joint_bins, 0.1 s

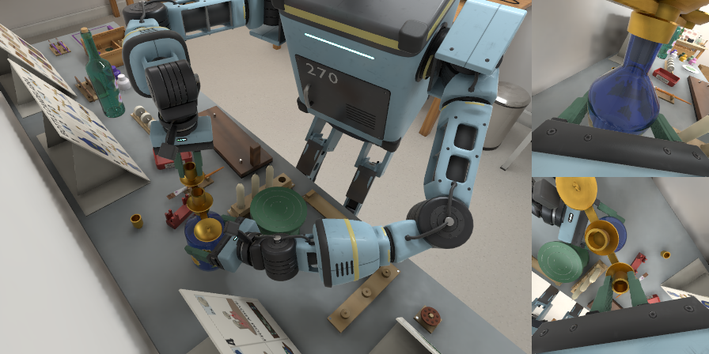R joints 113 27 -83 92 -90 97 17, 523 -114 239, 0 1 -100, 73 -68 -1, 26. L joints 79 22 -76 73 -54 33 105, 561 -60 91, 13 -93 -35, -99 -14 1, 89. Torso joints 433. Base. Camera 831 309 776, -54 -40 -74, -61 79 2

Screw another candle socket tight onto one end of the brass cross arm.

130 128 126 128 129 126 169 0 128 128 128 128 128 128 128 182 128 128 128 128
